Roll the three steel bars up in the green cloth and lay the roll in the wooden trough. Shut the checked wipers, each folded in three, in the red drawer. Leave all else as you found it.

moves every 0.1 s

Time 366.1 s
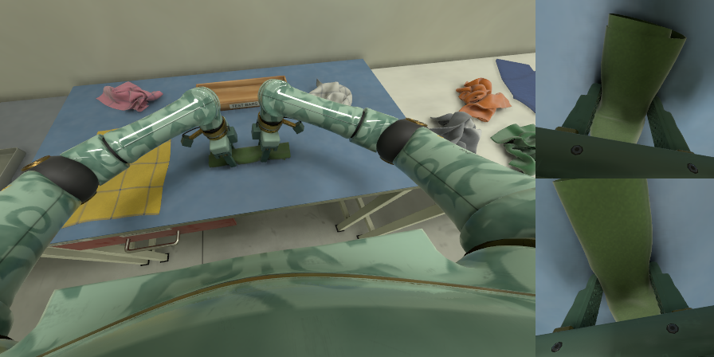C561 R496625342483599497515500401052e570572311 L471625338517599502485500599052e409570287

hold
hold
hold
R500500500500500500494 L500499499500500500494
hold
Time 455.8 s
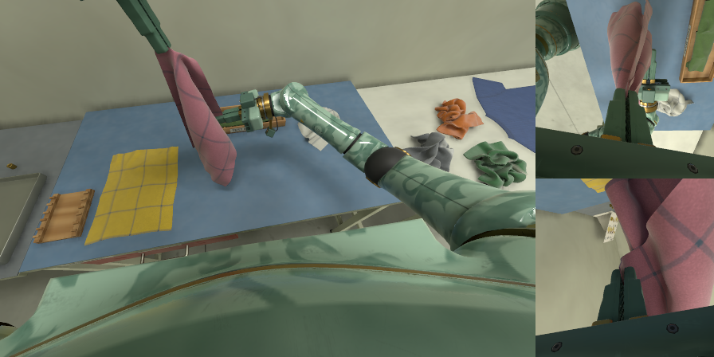C561 R463593349403521491509500400002e568585303 L456540336524597497514500599002e397517290

hold
hold
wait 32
R506498496501500497500 L501500495
R512496492501499494500 L501500490
R517494488502498492500 L502500487499500499500
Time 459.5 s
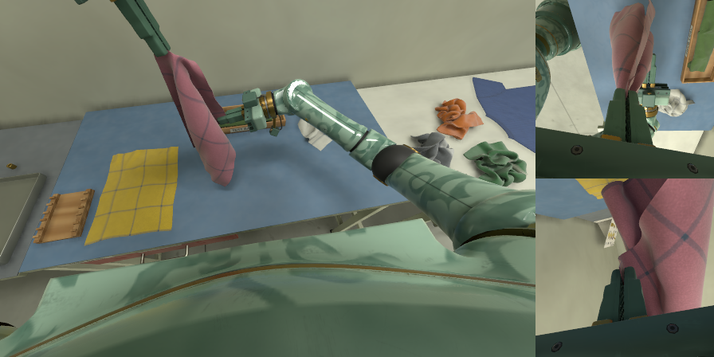C561 R465593348404525491509500400002e572584304 L456541334524597497514499599002e396517289

R521492485503497491500 L503500484
R524491484502497489500 L502501482500500499500
R525491484502497488500 L502501482500499499500
R524490484502497489500 L502501483499499498500
R524489484502497490500 L502500484
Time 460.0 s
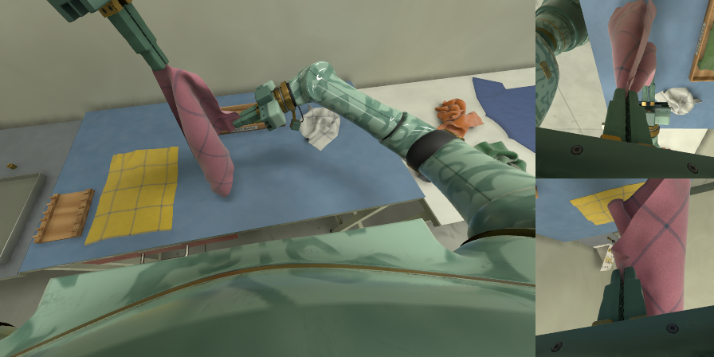C561 R479587339412546488515502401002e586575306 L457541324527596497512500599002e391518285

R524488485502497490500 L502500485
R525487485502497490500 L503500485500500499500
R525485485502497490500 L503501485
R524484485502497491500 L502501485500500499500
R523483484502497491500 L502500485e494505496
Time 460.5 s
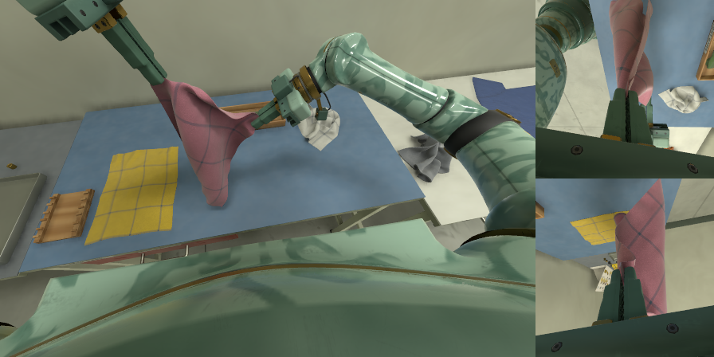C561 R493580331422561487519503402002e598563307 L459542316528596497512499599002e388519282

R522482484502497490500 L501500485499499499500
R521480483502498490500 L502501485
R520480483502498490500 L502501485500500499500
R519478482502497490500 L502501484500500499500
R518476482502497490500 L502501484499500499500
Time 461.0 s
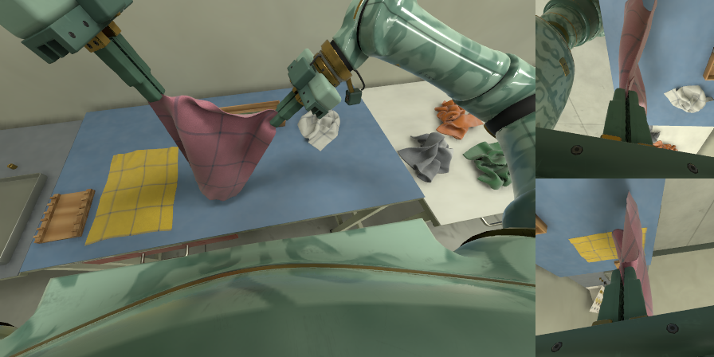C561 R504569322435575487524504403002e605550307 L460543308530595497510500599002e385520280

R517476482502497490500 L502500485499500499500
R515477481501497490500 L502500485500500499500
R511477480501497490500 L502501485500500499500
R508477479502497490500 L502501484
R507476478502497489500 L502501483499499498500
